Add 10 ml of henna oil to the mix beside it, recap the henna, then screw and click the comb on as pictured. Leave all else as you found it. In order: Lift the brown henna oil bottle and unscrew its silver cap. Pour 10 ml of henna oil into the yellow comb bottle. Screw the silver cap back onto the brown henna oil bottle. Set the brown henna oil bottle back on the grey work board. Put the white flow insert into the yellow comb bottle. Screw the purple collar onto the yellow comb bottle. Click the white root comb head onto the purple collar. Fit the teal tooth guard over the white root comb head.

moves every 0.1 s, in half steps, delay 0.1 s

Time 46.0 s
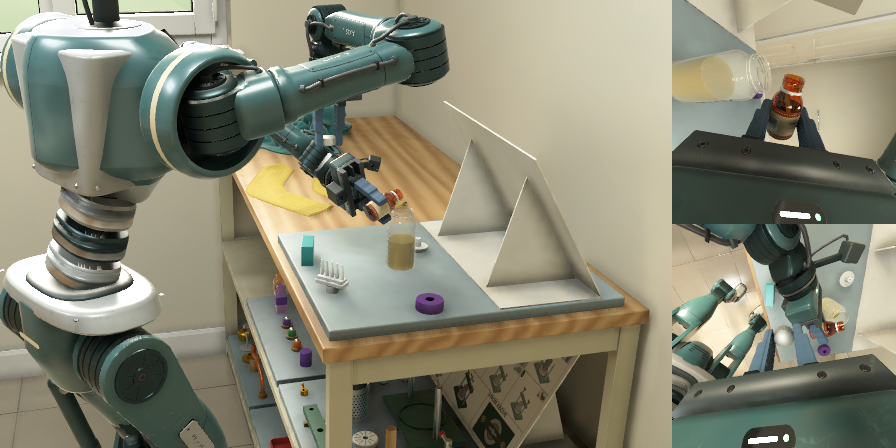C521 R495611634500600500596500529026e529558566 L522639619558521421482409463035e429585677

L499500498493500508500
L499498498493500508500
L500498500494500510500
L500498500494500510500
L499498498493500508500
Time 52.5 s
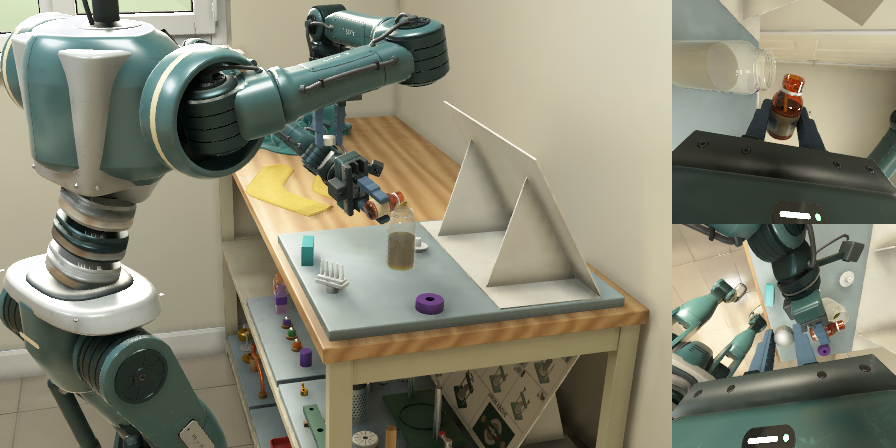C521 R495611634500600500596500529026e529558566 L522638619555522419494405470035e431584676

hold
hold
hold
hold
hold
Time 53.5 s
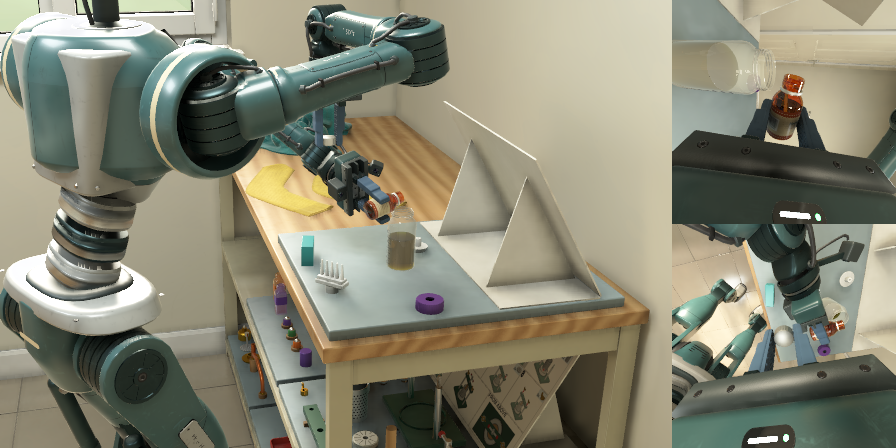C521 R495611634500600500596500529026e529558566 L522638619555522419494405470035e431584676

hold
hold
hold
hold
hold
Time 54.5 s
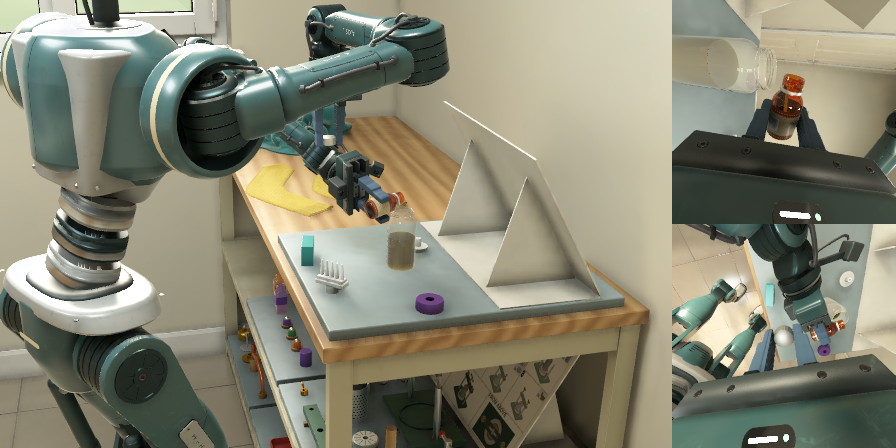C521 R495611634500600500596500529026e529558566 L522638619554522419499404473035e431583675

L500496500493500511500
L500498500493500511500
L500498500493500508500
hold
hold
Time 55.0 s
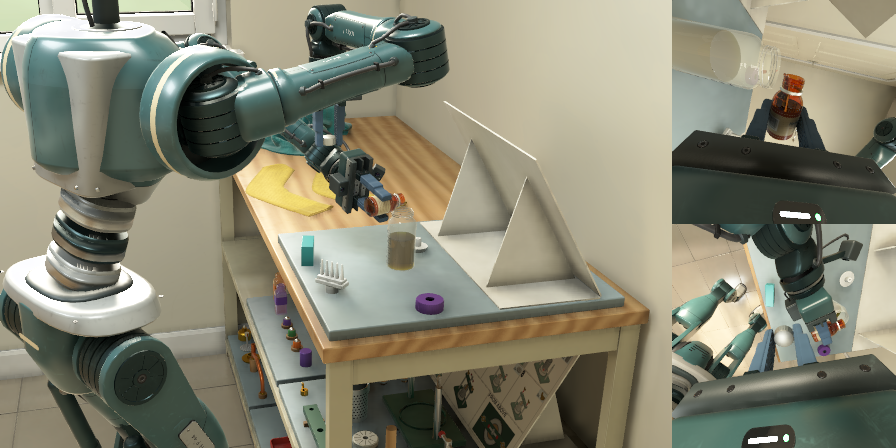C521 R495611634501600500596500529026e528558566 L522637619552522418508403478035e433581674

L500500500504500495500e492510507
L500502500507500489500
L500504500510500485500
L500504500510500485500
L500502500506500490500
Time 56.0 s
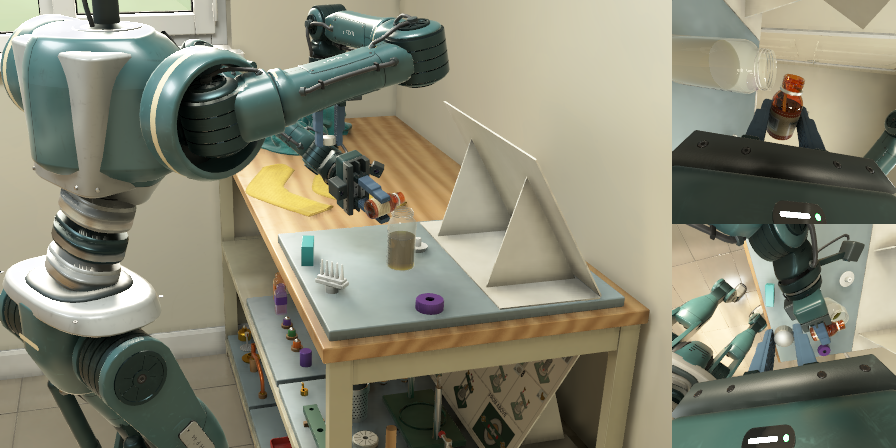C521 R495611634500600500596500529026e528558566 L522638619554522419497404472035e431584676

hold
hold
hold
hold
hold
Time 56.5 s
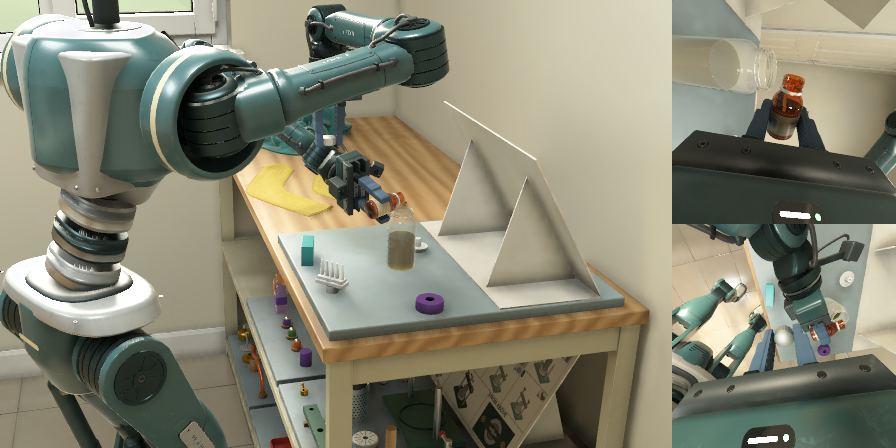C521 R495611634500600500596500529026e528558566 L522638619554522419498404472035e431584676

hold
hold
hold
hold
hold
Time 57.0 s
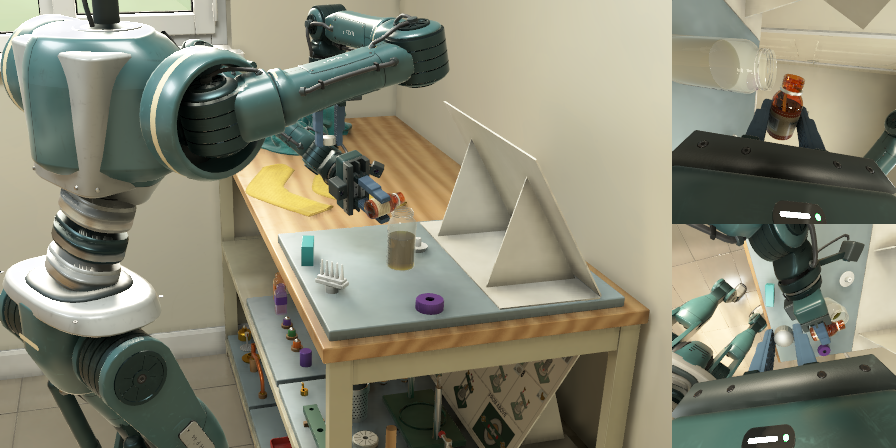C521 R495611634500600500596500529026e528558566 L522638619554522419498404472035e431584676

hold
hold
hold
hold
hold
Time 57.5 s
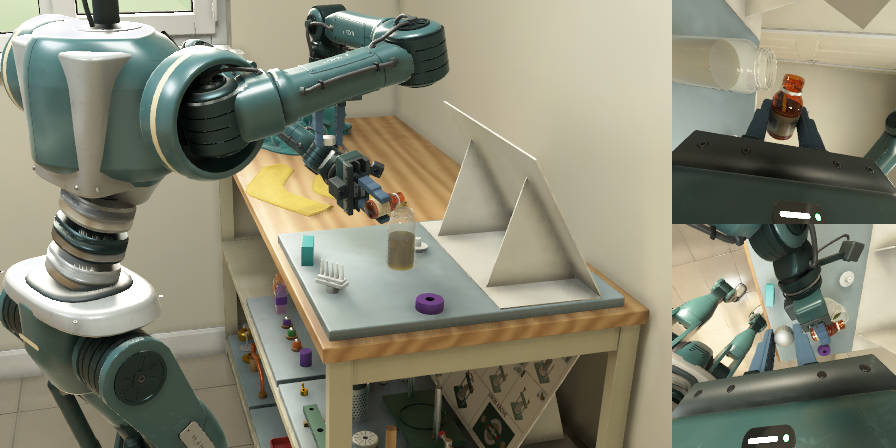C521 R495611634500600500596500529026e528558566 L522638619554522419498404472035e431584676

L500504500511500482500
L501506502520500467500
L502502503524500461500
L502496503524500461500
L499488505524498461500
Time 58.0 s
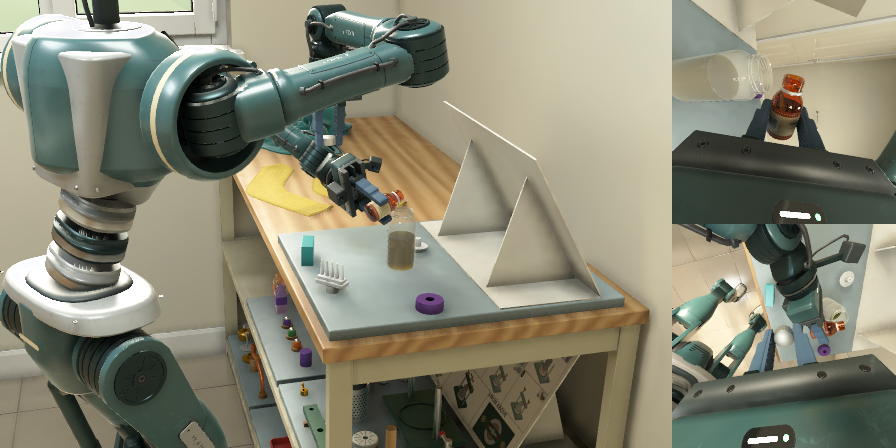C521 R495611634500600500596500529026e528558566 L522639619558521421479410461035e428588677

L491482508525498463500
L477480511525500463500
R500502500 L464482514524502461500e453512527
R500516500 L453494518524500461500e440524528
R499530498 L444504519522500462500
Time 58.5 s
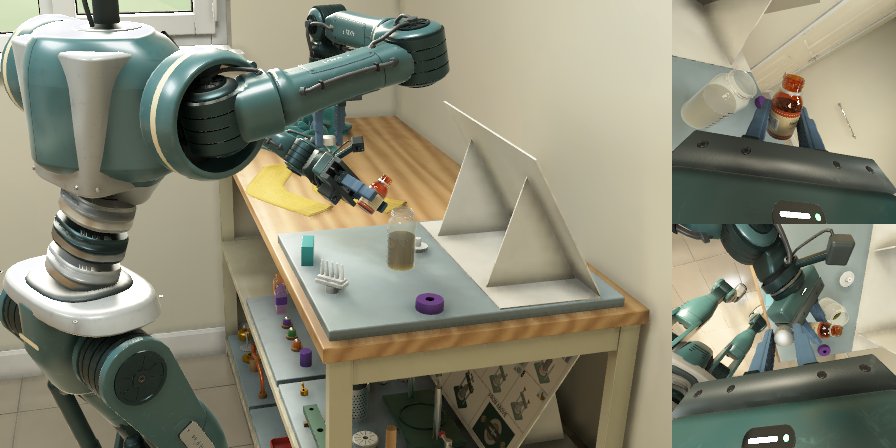C521 R495611634500600500596500529026e528558566 L517635622565515426450435443035e418593684

R499536498 L440508521524500461500
R498532501501500502500 L443508521524500461500
R500526500 L449506520524500461500
R502522499 L457506518524500461500
R500512500 L472504516525502463500
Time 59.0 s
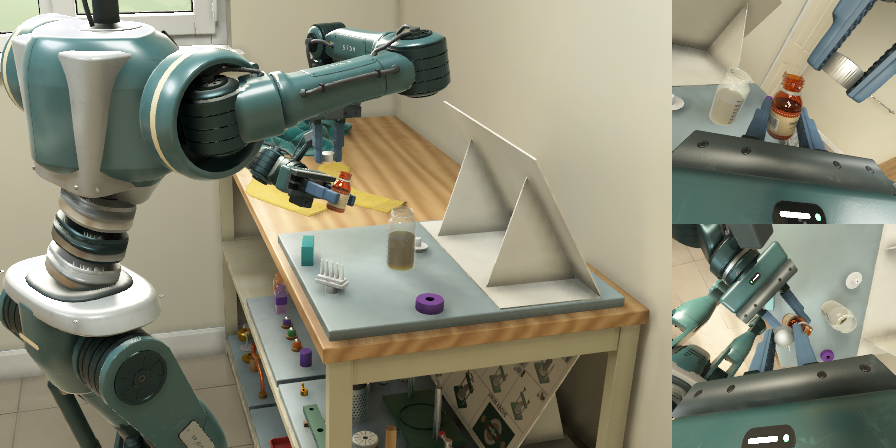C521 R495619634500600500596500529026e529562567 L502636627570506429433472432035e399604689

L487502514522502466500
R500500500 L498500508513500479500
hold
hold
hold
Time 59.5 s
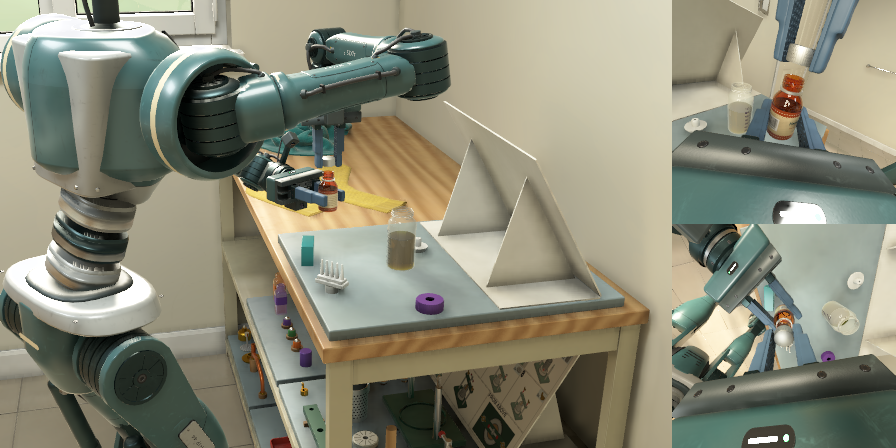C521 R495621634500600500596500529026e529563567 L498637630570500429429499430035e393610687

L500500500500500500500
hold
hold
hold
hold
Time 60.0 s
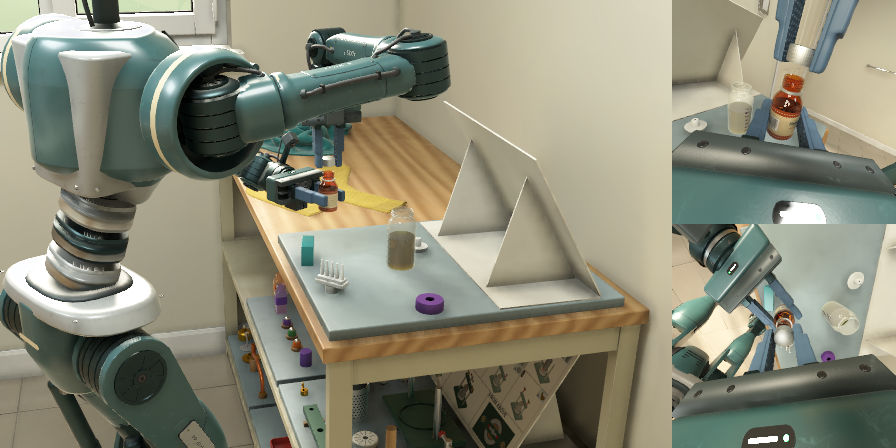C521 R495621634500600500596500529026e529563567 L498637630570500429429499430035e393610687

R500508500
R501516497
R501520497497498499500e499502503
R502520499
R500516500500500500500
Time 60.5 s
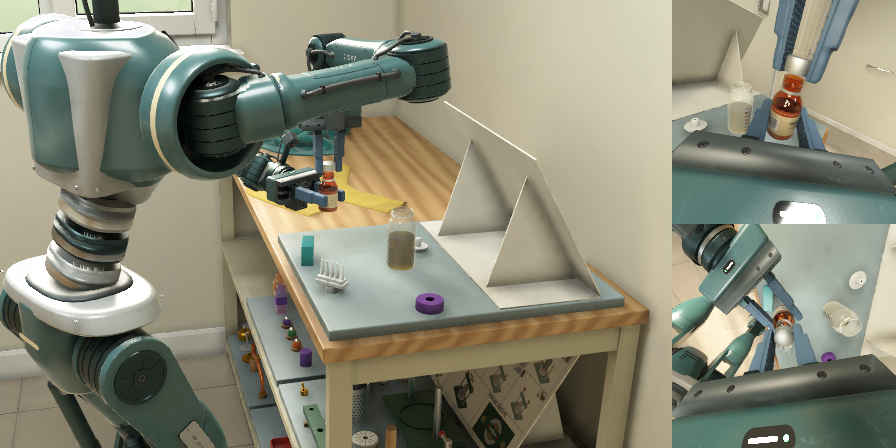C521 R495624633500600499596500529026e529564567 L499637630570500429429499430035e393610687

R500514500500508500500
R500508500500544500500
R500502500501584497500
R500502500501604497500
R500502500501606497500e498490501
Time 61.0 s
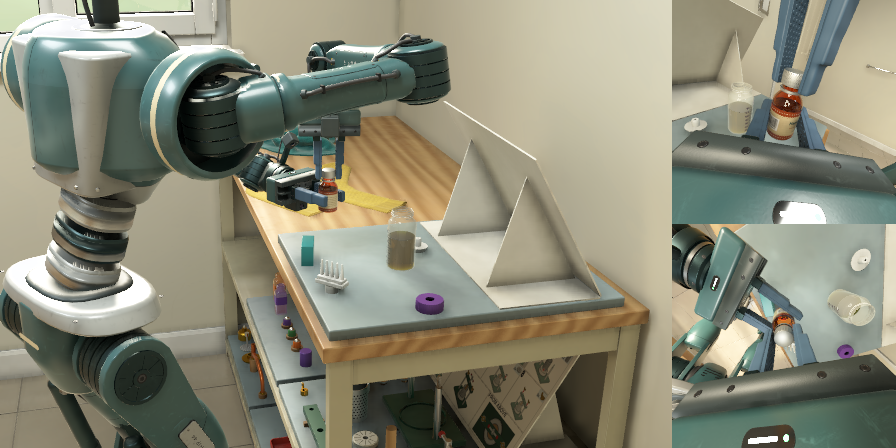C521 R495627633500600499600500497026e530565567 L498637630570500429429499430035e393610687

R500502500499606498500
R500502500499606498500
R502502499501606497500e497486502
R502502499500606496500
R500502500498606497500
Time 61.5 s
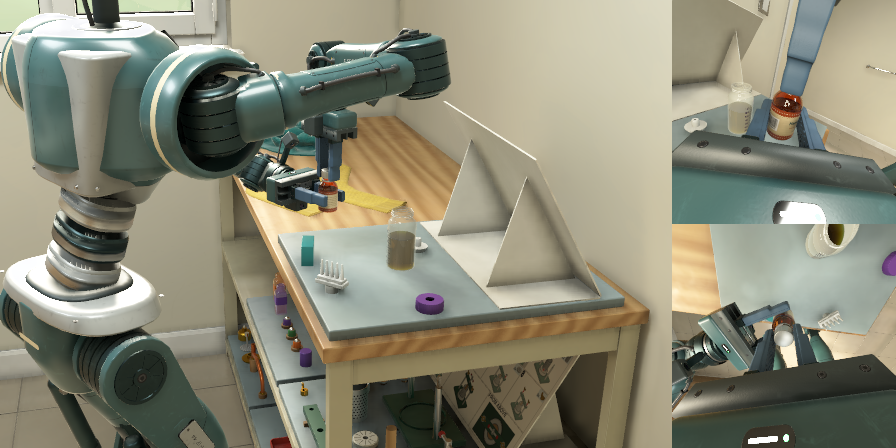C521 R495627633499600500551500414026e529562567 L499637630570500429429499430035e393610687

R500502500499608498500
R500502500501606497500e497488502
R502502499501604497500
R500500500499606498500
R500502500499608498500e495484503
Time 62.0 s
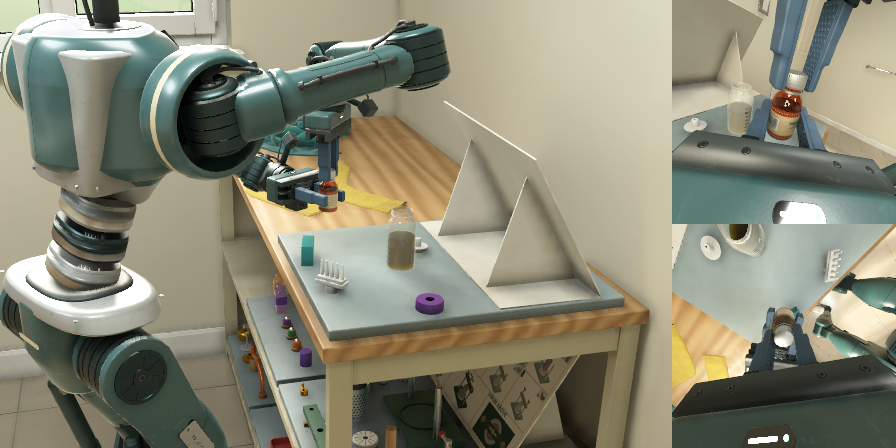C521 R495627633500600500464500407026e529559567 L499637630570500429429499430035e393610687

R500502500499606498500
R500500500499606498500
R502500499499608498500
R502502499499606498500e493482504
R500502500499606498500
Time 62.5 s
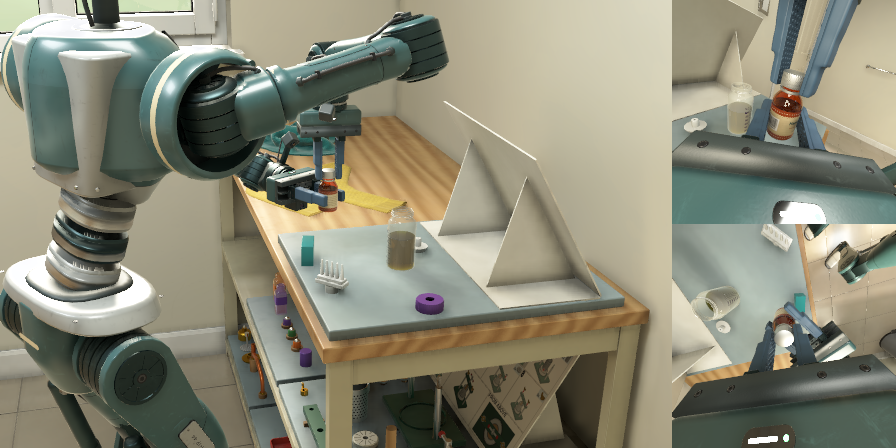C521 R495627633499600500400499491026e528556567 L499637630570500429429499430035e393610687

R500500500500606496500
R500500500500608496500
R499502498499606498500
R500500500499606498500
R500500500499606498500e490478503 L500500500
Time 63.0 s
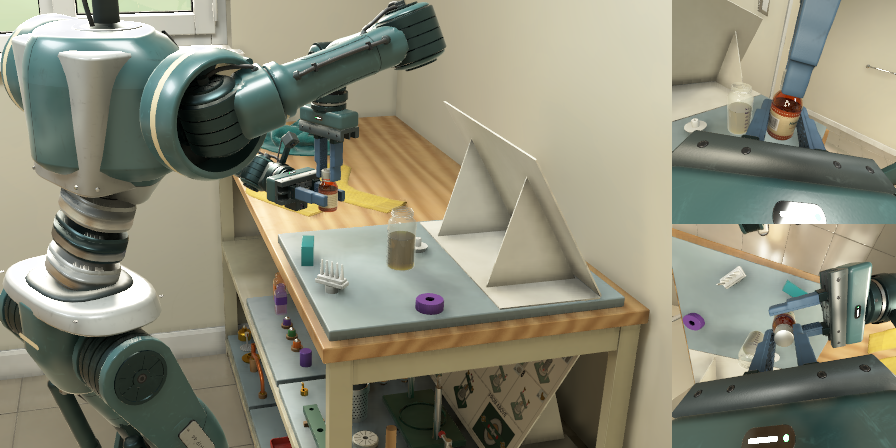C521 R495627633500600500432500573026e526552568 L498637630570500429429500430035e393610687

R500500500501606497500
R500500500500606496500
R500500500499606498500
R500500500501604497500
R500500500501588497500e489478504
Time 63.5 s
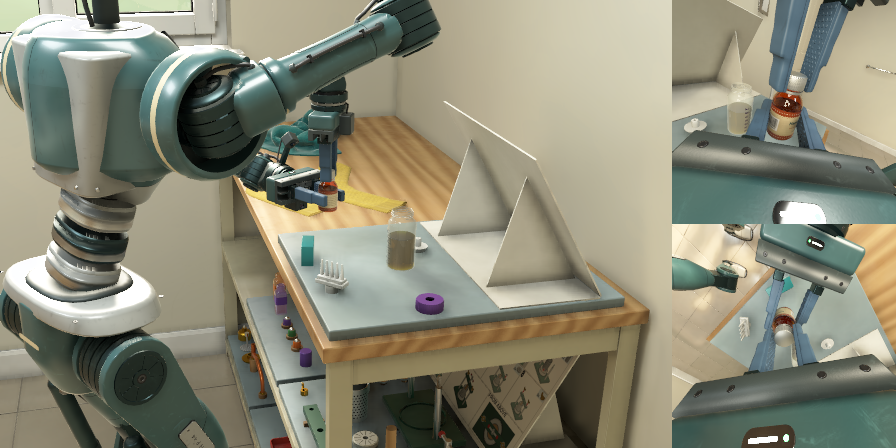C521 R495627633500600499534501594026e524547569 L498637630570500429429499430035e392610687

R500500500499564498500
R500500500499536498500
hold
hold
R500500500500500500510
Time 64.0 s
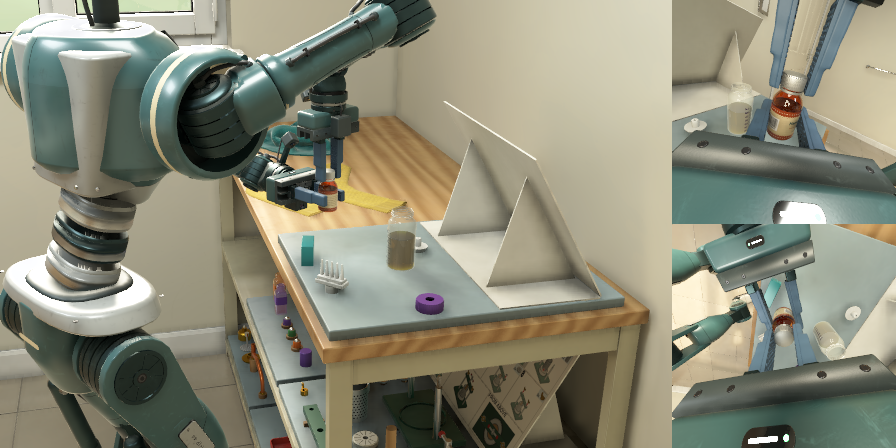C521 R495627633500600499575500566026e522544570 L498637630570500429429499430035e393610687

R500500500500500500509
hold
hold
R500500500500492500500
R500500500500456500500
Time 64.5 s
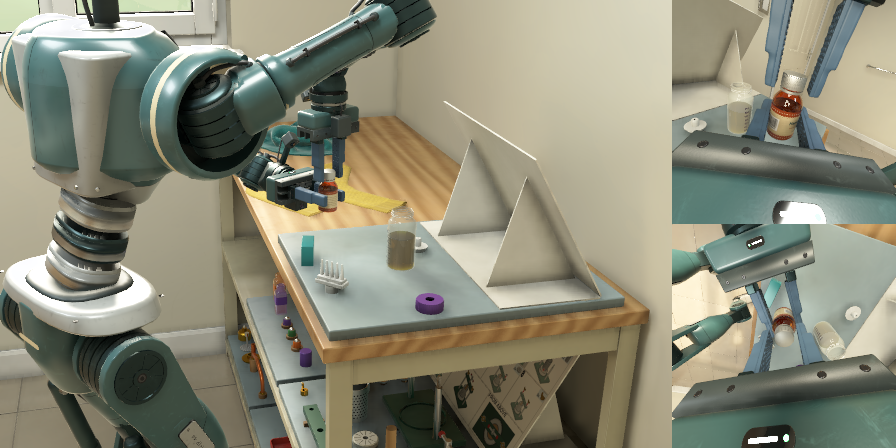C521 R495627633500600499575501566035e522544570 L498637630570500429429499430035e393610687

R500500500500418500500
R500500500501402502500
R502500499499398503500
R500500500498398501500
R500500500500398500500
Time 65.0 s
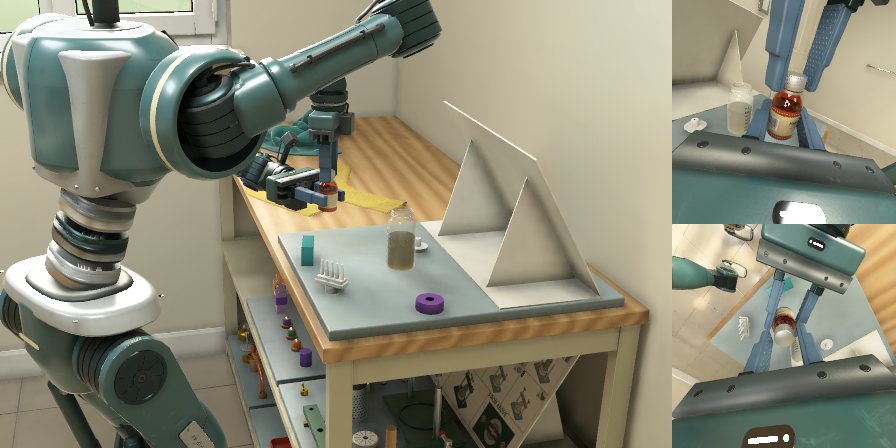C521 R496627633500600499514501599035e525548569 L498637630570500429429499430035e393610687

R500502500501396502500e505512497
R500500500501396502500
R500500500501398502500
R500500500498398501500
R500500500498396501500
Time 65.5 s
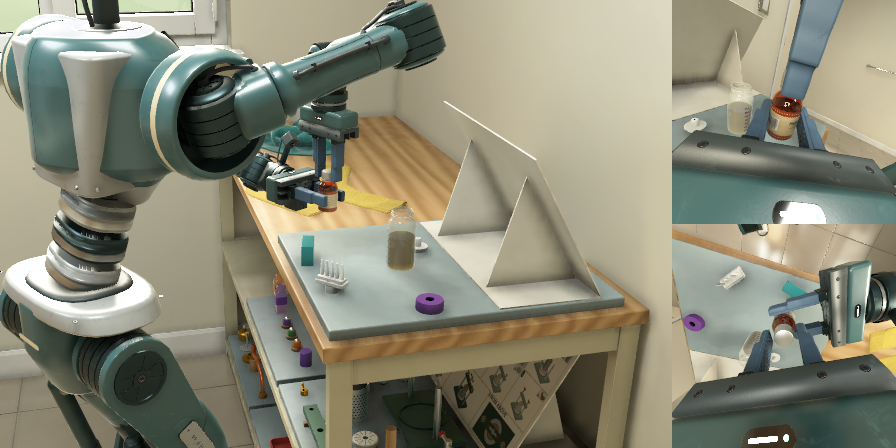C521 R495627633500600500426500567035e526553568 L498637630570500429429499430035e393610687

R498500501501396502500
R500500500501396502500
R500500500500398500500e503508501
R500500500500396500500
R500500500499396503500
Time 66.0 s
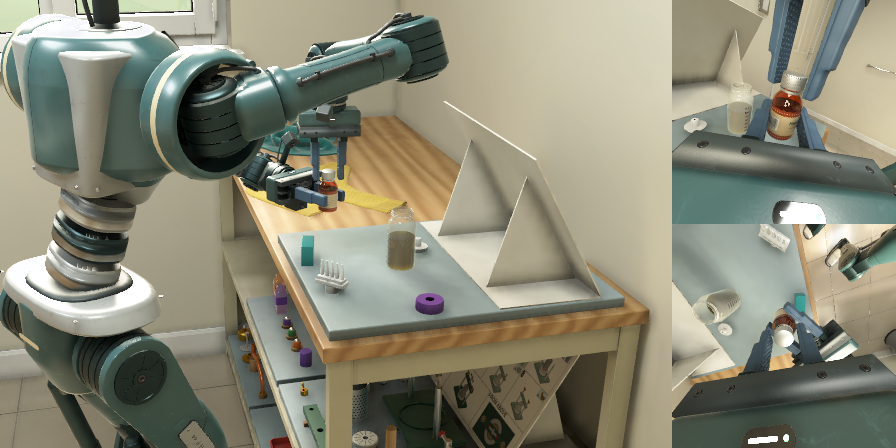C521 R495627633500600499403500476035e528557568 L498637630570500429429499430035e393609687

R502502499499398503500
R500500500500402500500
R500500500500416500500
R500500500500436500483e500502500
R500500500500466500500
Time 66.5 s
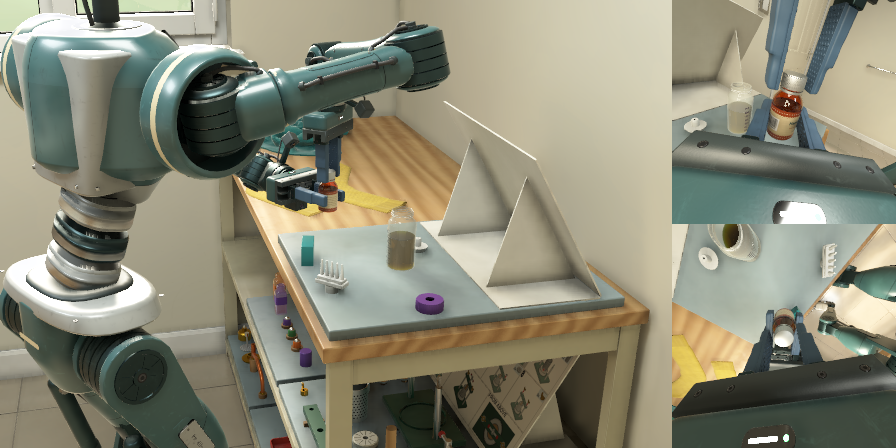C521 R495627633500600499460500408035e529560567 L498637630570500429429499430035e393609687

hold
hold
R500500500498506501500
R500500500500542500500
R500500500500582500500
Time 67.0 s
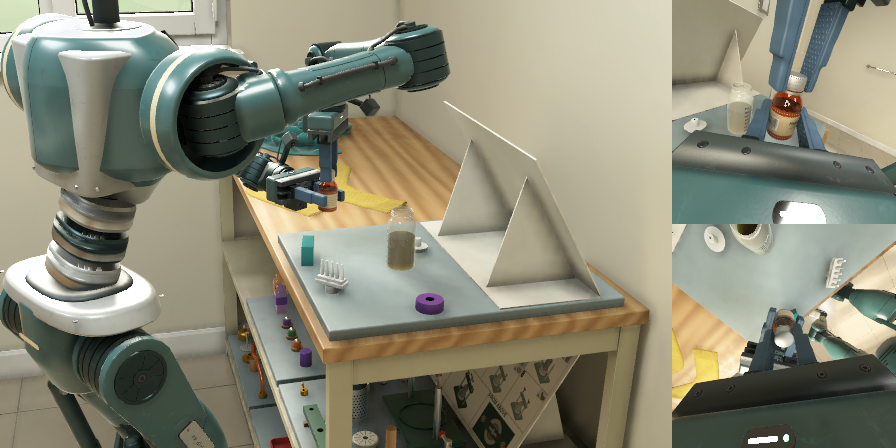C521 R496627633500600499474500403026e529560567 L498637630570500429429499430035e392610687

R500500500500600500500e497486499
R500500500502604499500
R498500501501604497500
R500500500501604497500
R501500502502604499500e496486500
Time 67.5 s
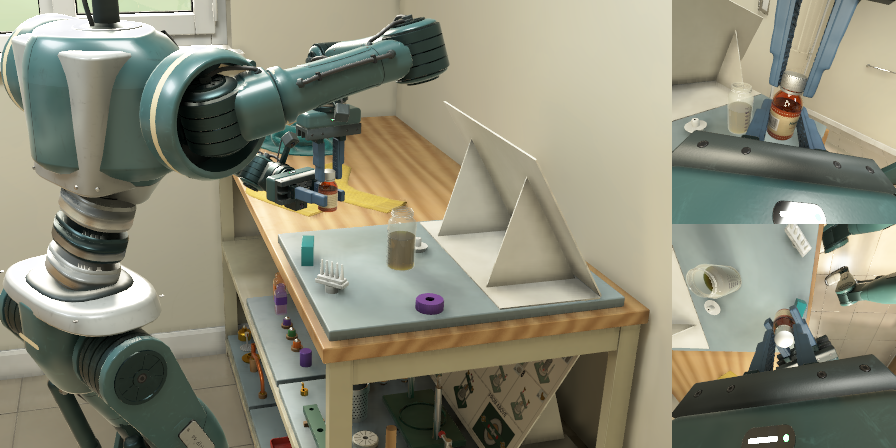C521 R495627633500600499408500460026e528557568 L498637630570500429429500430035e393609687

R501500502502604499500
R500500500501602497500
R501500502501602497500
R501500502501604497500e493480504
R503502501500606496500
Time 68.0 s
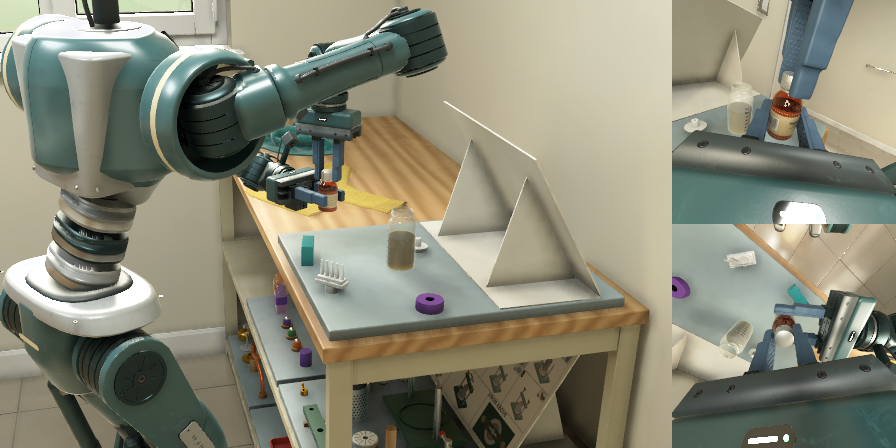C521 R495627633499600499415500553026e527554568 L498637630570500428428500430035e393610687

R502502499500606496500
R500500500499604498500
R500500500500590500500 L501500502500494500500
R500500500500568500500e492484502 L504500502
R500500500500540500500
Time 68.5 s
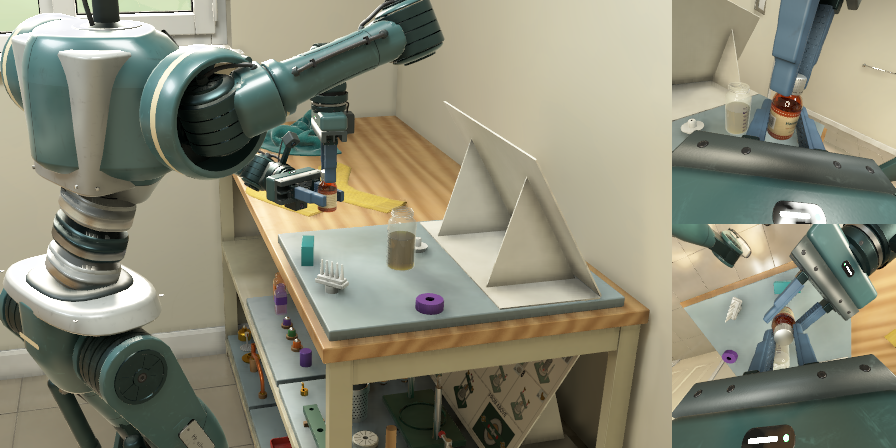C521 R496627633500600499489501599026e525550569 L498637630569500427427499431034e393609687

R500500500500516500500 L501498502500494500500
hold
hold
L500500500500500500518
hold
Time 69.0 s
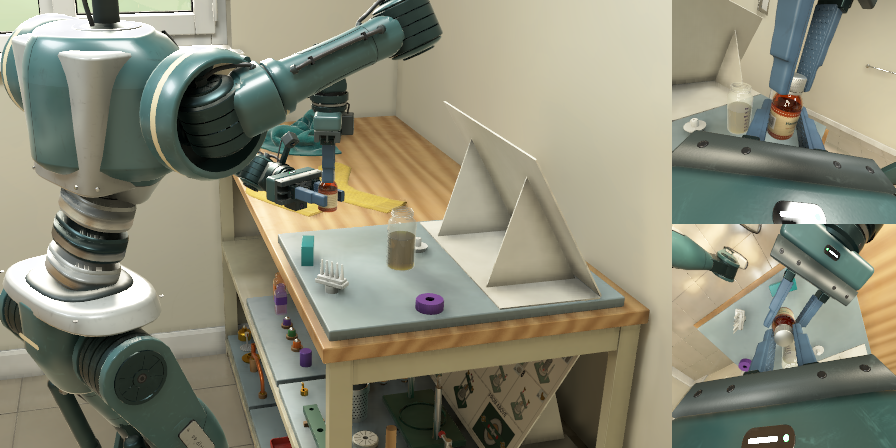C521 R496627633500600499505501600025e525548569 L498637630570500429429499430034e393609687

hold
hold
hold
hold
L482500520e483488510
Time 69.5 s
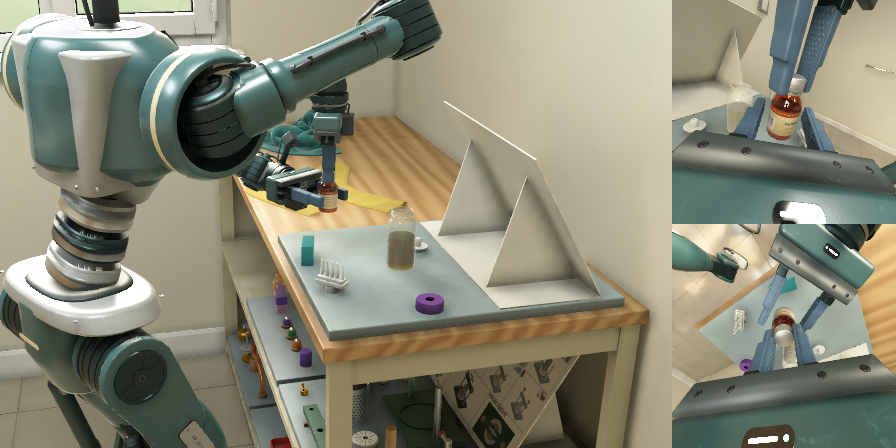C521 R496627633500600499507501600025e525548569 L498637630570500429429499430052e393609687

R502502503 L460500539500500500510e461482516
R517510520 L440496548499500498500e442482515
R533524541 L428494539497500495521e430486511
R549538557 L423486510494500494500e425490506
R557546566502500499500 L427478478494500494509
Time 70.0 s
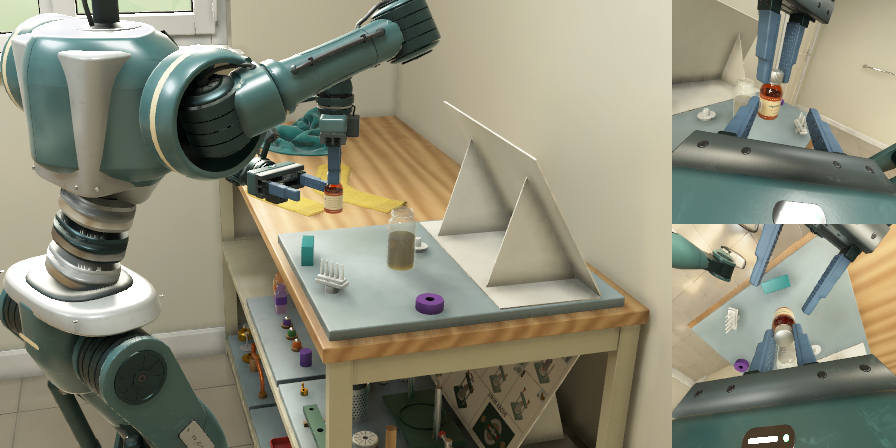C521 R498629636500600499507501600025e524551572 L488636638570499429429500430066e381606691

R560552567 L439478463497500495500
R557556566 L456482463497500495500
R548554555 L476490479
R536550542
R521544525
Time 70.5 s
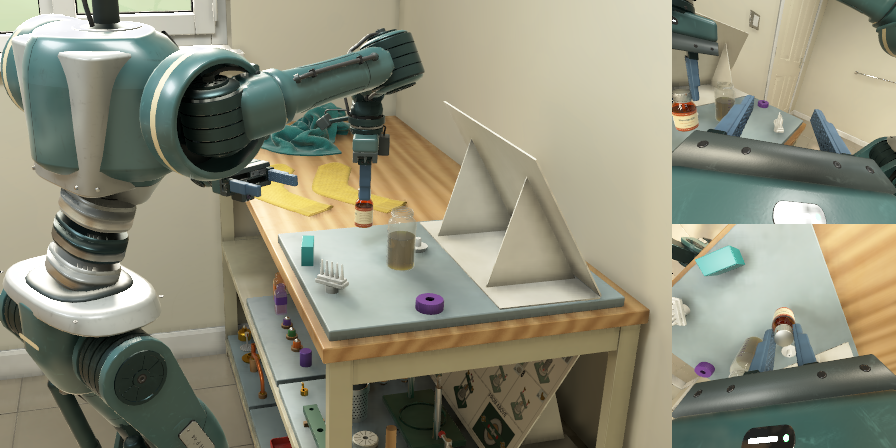C521 R514644655499600499507501600025e520566584 L472631632571493429429500429080e367606690

R509536511
R504528502501500497500
R500520500
R500510500
hold
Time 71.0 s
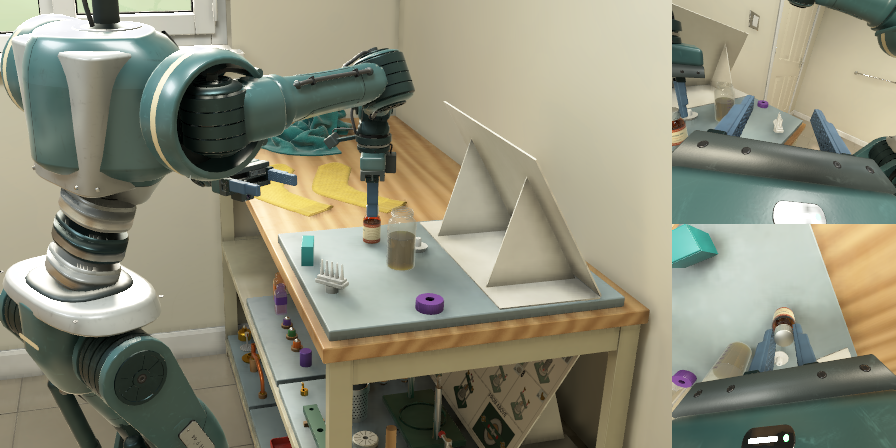C521 R517653659501600500507500600025e517573588 L472631632570493429429500429080e367606690

hold
R500498500500500500517
hold
hold
hold
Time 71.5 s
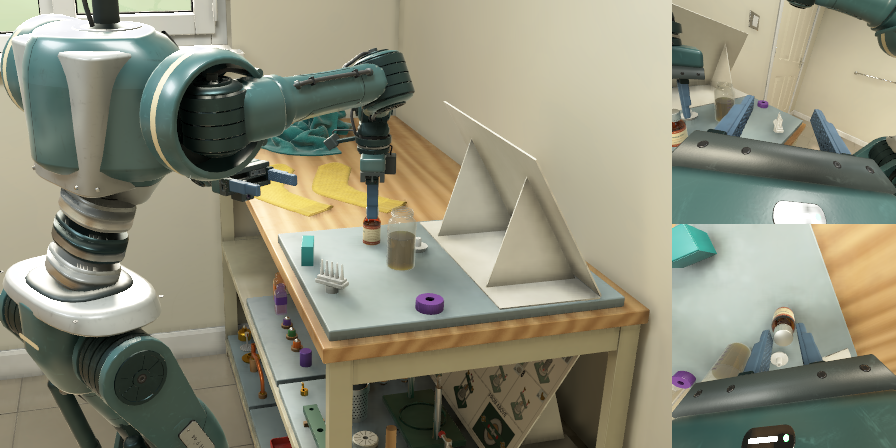C521 R517653659501600500507500600034e517573588 L472631632570493429429500430080e367606690

hold
hold
R502474499500510500500
R508452498500522500495
R530458487500548500500
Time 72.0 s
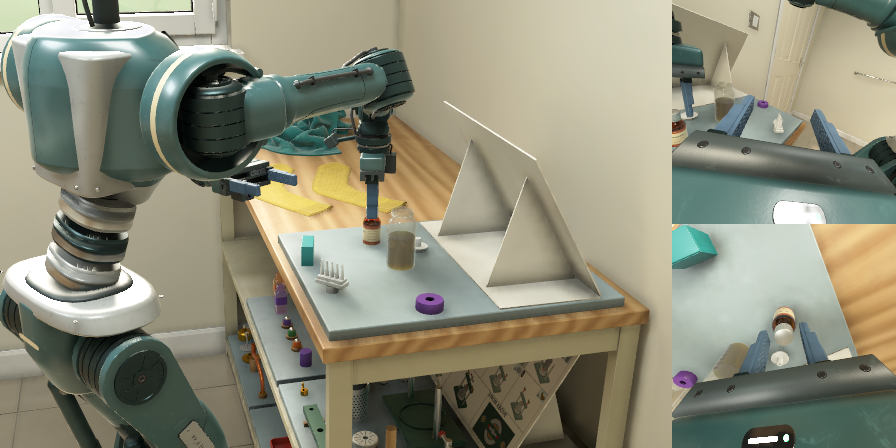C521 R518651659501600500510500600042e518572588 L472631632570493429429500430080e367606690

R552480479500574500491
R564502475500584500500
R564518475502586499497
R558530476502584499500
R554538478500582500500
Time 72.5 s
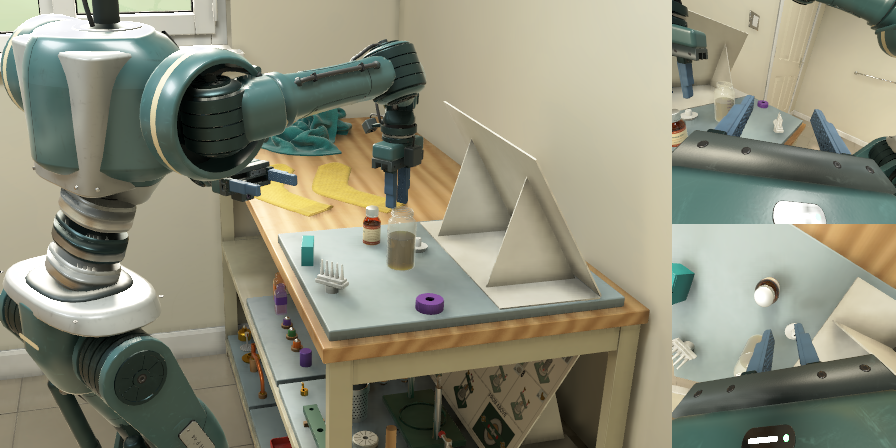C521 R531647653500600500568499573030e522569582 L472631632570493429429500430080e367606690

R539548484500570500500
R522550490499552498500
R507532496499530498500
hold
hold
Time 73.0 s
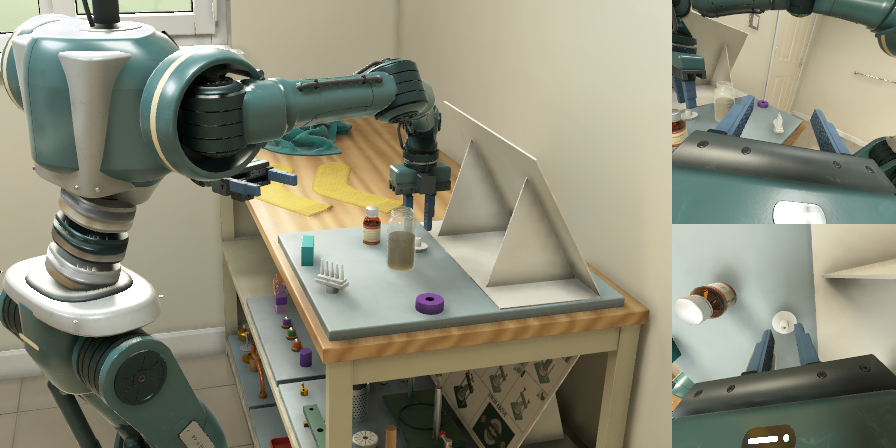C521 R540658650500600500596500526030e522576582 L472631632570493429429500430080e367606690

hold
R502518499
R502534499
R500534500
R501524502501500502500
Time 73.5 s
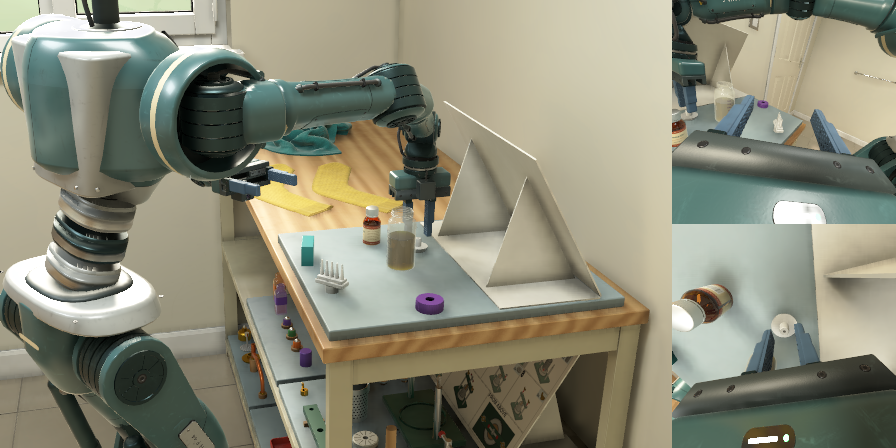C521 R540662650500600500597500525030e521578583 L472631632570493429429500430080e367606690

R500514500
hold
hold
R502498499500500500481
hold
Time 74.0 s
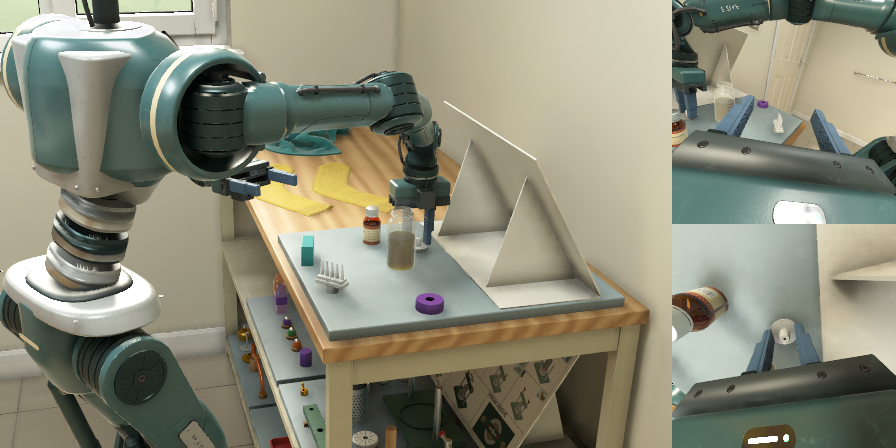C521 R540665650500600500597500525030e521581583 L472631632570493429429500430080e367606690

R500500500
hold
hold
hold
R500474500500494500500
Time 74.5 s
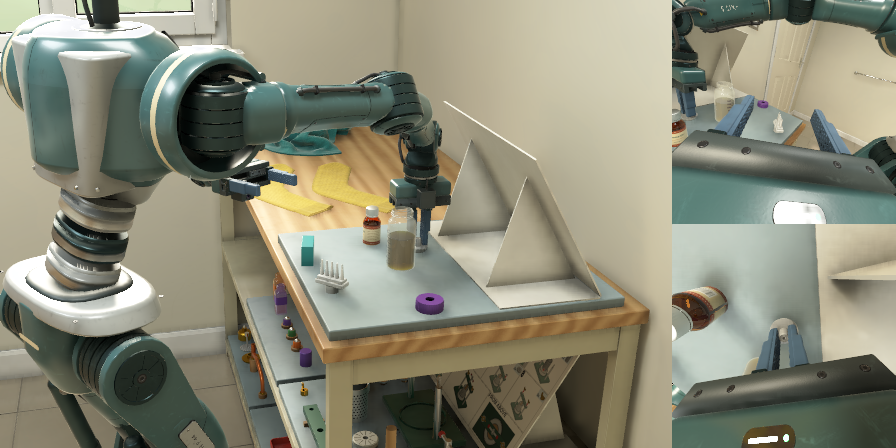C521 R540665650500600500597500525013e521581583 L472631632570493429429500430080e367606690

R500446500500488500500
R501422497500480500500e511444487 Le502500499
R496412493500470500500
R493406483500466500500
R488406475498466501500
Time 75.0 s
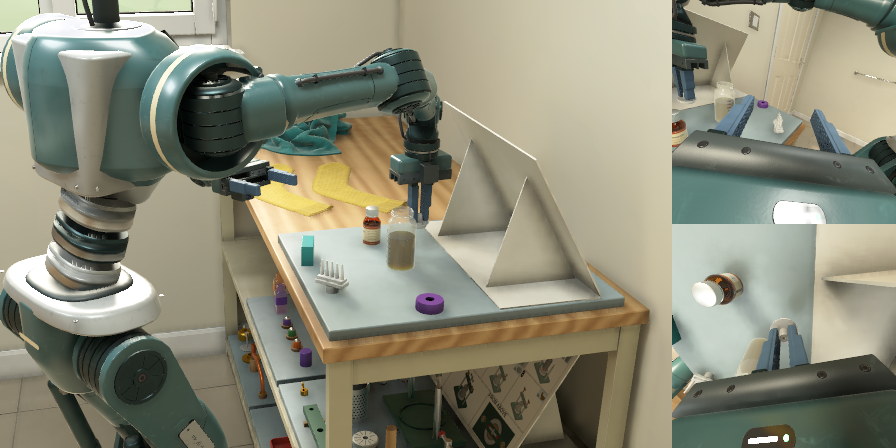C521 R540652649500600500593500536013e523570580 L472631632570493429429500430080e367606690

R482412462498466501500
R478424450500466500500
R472450435500466500500
R467480431499470503500
R474514448499476503500
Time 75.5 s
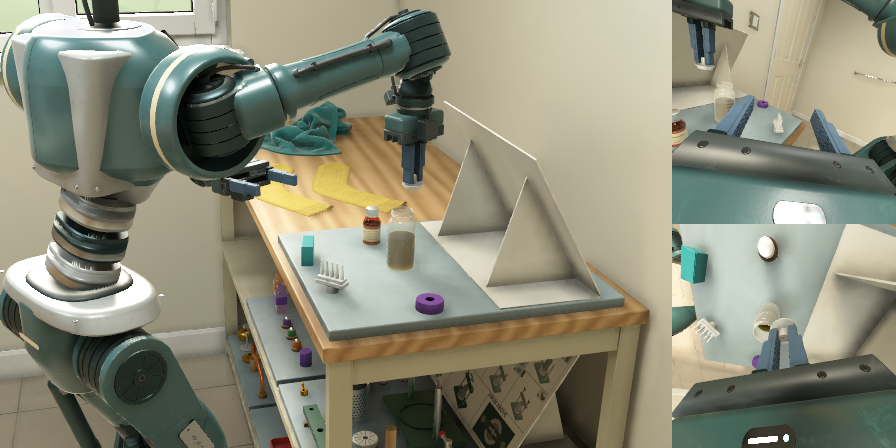C521 R534629637501600500574499567013e528554564 L472631632570493429429500430080e367606690

R487536473498484501500
R496530489498492501500
R499512498
hold
hold
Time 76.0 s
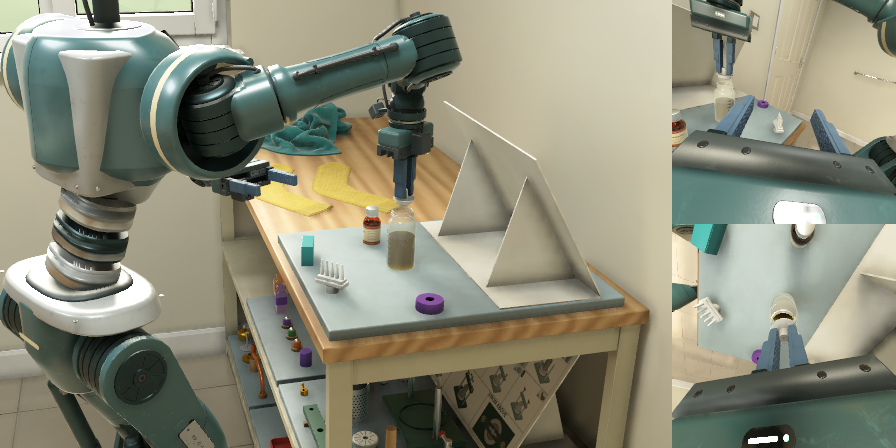C521 R530633629500600500565500576013e531555558 L472631632570493429429500430080e367606690

R499506503
R499514503
R499520503
R500522500
R500520500
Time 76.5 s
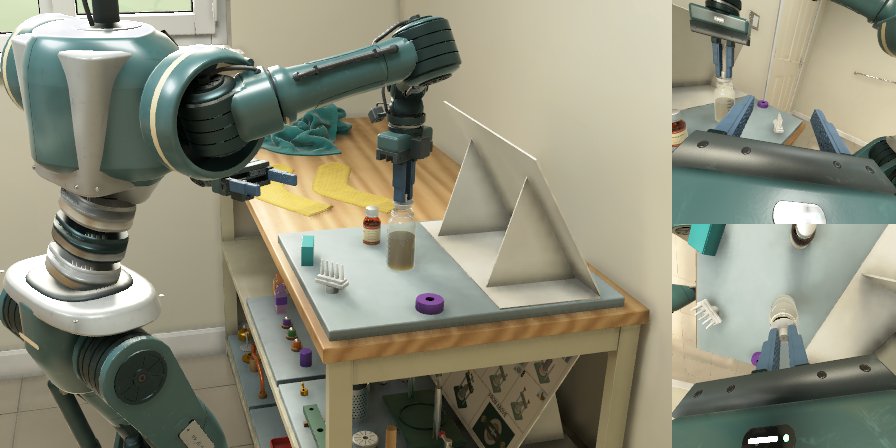C521 R530636630500600500565500576013e531556559 L472631632570493429429500430080e367606690

R500516500
R500510500
hold
hold
hold
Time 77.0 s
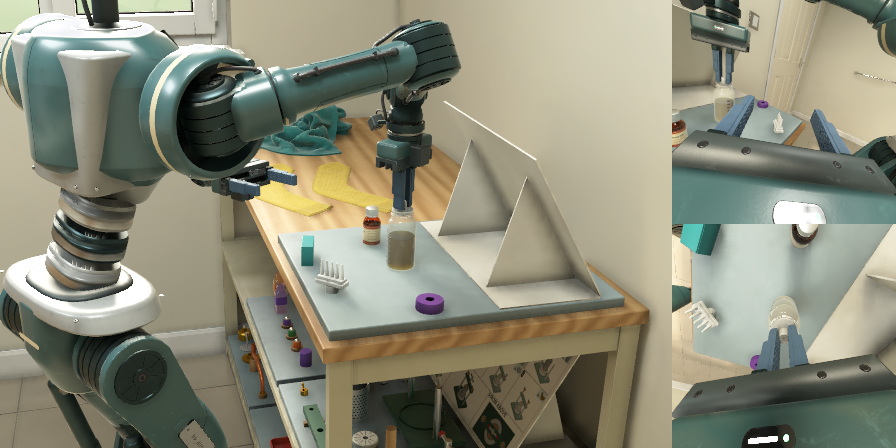C521 R530639630500600500565500576013e531558559 L472631632570493429429500430080e367606690

hold
hold
R500504500500500500517
hold
hold
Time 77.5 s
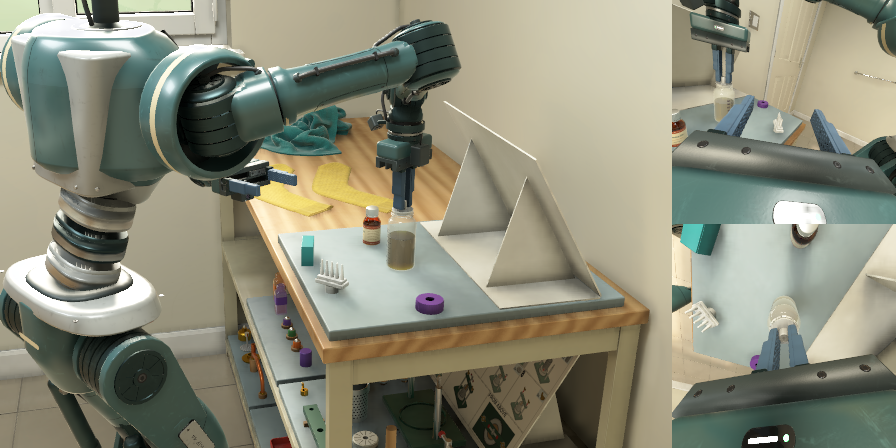C521 R530639630500600500565500576013e531558559 L472631632570493429429500430080e367606690

hold
hold
R500500500
hold
hold
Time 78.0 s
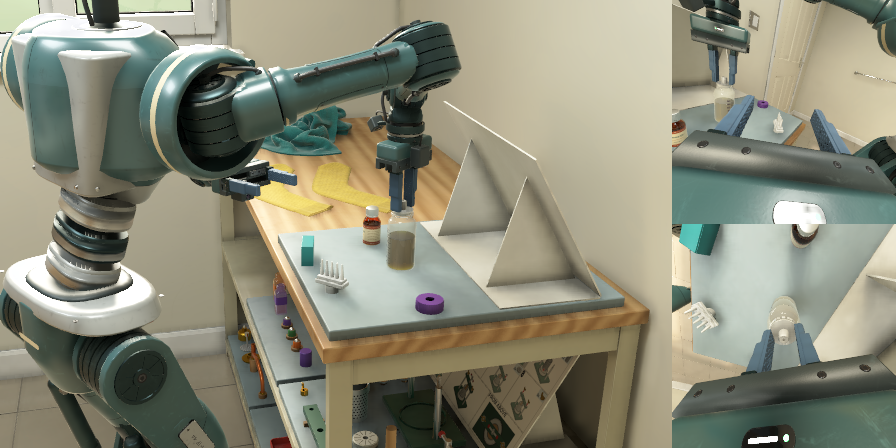C521 R530639630500600500565500576030e531558560 L472631632570493429429500430080e367606690

hold
R501474497500486500503
R502450492500470500509
R506456474500444500500
R511476452498422501507
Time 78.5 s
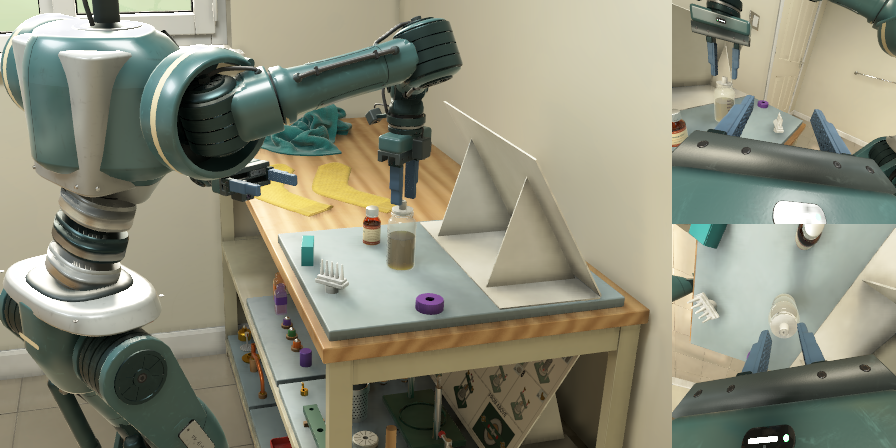C521 R530634629500600500556500583039e531556557 L472631632570493429429500430080e367606690

R514498441498412501500e512504445
R514514441501410502507e511510443
R513526439501410502500e510514441 L500500500
R512530440498410501507
R513532442498410501500
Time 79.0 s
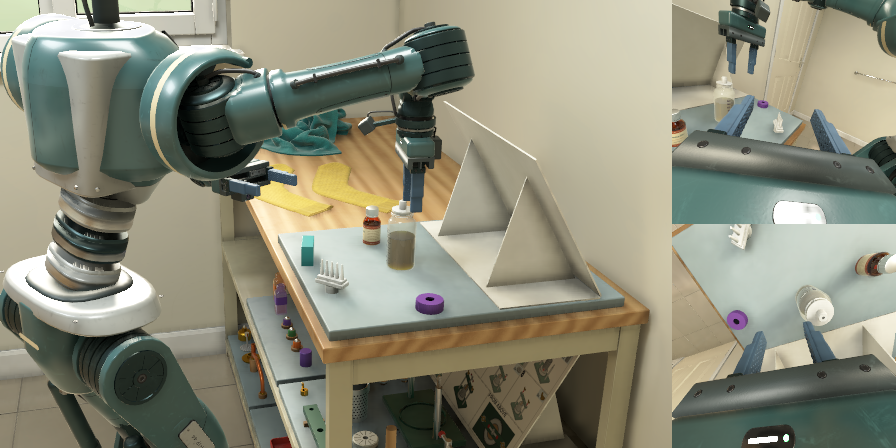C521 R534634614500600500480500598053e534557542 L472631632570493429429500430080e367606690

R512534445500410500506
R511536447501410502500
R511538447499410503506
R511540447498410501500e498516460
R510542450500410500500
